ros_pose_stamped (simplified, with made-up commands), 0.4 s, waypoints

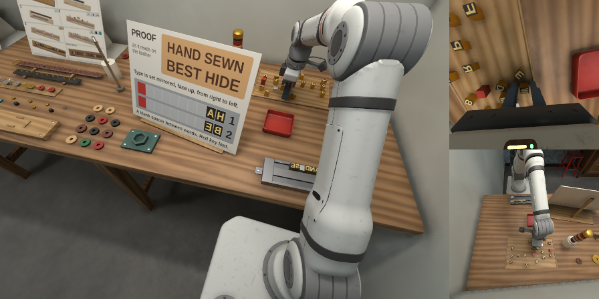R 656 114 26, 0 0 -100, -99 12 0, 26. Base. Camera -8 170 541, 54 16 -83, 29 -96 0
pose: {position: {x: 0.6562, y: 0.1144, z: 0.0260}, orientation: {x: -0.661, y: 0.750, z: 0.001, w: 0.000}}
gripper: {position: 0.0262}
base: {forward: 0.0000, left: 0.0000, turn_left: 0.000}

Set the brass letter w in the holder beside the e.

pose: {position: {x: 0.6561, y: 0.1143, z: 0.0261}, orientation: {x: -0.661, y: 0.750, z: 0.001, w: 0.000}}
gripper: {position: 0.0102}
